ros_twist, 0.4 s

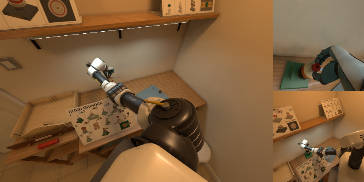R 636 -462 221, 0 0 -100, 43 -90 0, 28, tips 14 25 124, 24 67 125, 7 69 126, -10 41 58, -22 40 54. Base. Head -55 49. Camera 39 -68 772, 38 -54 -75, -82 -58 0

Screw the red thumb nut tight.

twist: {linear: {x: -0.001, y: -0.001, z: -0.001}, angular: {x: 0.00, y: 0.02, z: 1.65}}
gripper: {position: 0.027}
thumb: {thumb_x: 0.000, thumb_y: 0.000, thumb_z: 0.000}
index: {index_x: 0.000, index_y: 0.000, index_z: 0.000}
middle: {middle_x: 0.000, middle_y: -0.003, middle_z: 0.000}
ring: {ring_x: 0.000, ring_y: 0.000, ring_z: 0.002}
little: {little_x: 0.002, little_y: -0.002, little_z: 0.008}
cmd_vel: {linear: {x: 0.000, y: 0.000}, angular: {z: 0.000}}
head: {pan: 0.00, tilt: 0.00}
